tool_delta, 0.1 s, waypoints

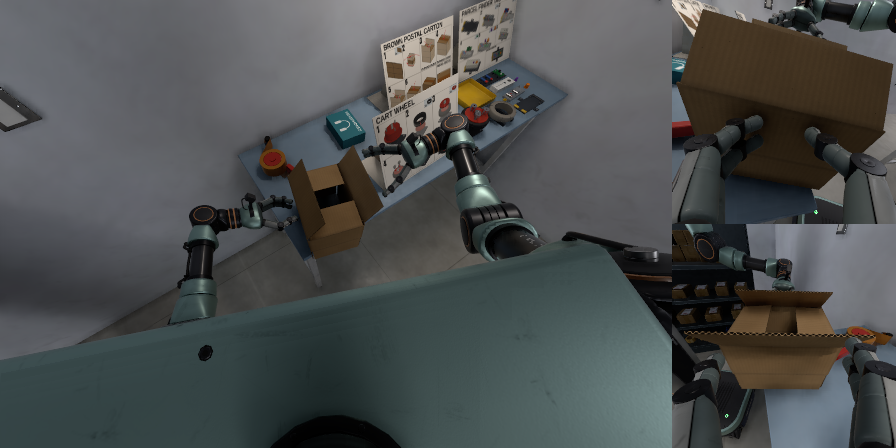R 122 564 443, -88 38 -29, -34 -8 94, 126, tips 0 -75 145, 12 74 146, -12 74 147. L -144 645 352, 90 31 31, 37 -18 -91, 45, tips 0 32 146, 12 -31 147, -12 -30 147. Base. Camera 814, 0 90 43, 100 0 0

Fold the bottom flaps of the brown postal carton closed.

R504498521500496500499t500501500i500500500m500500500 L502502506501500500499t500500500i500500500m500501500 B500500500
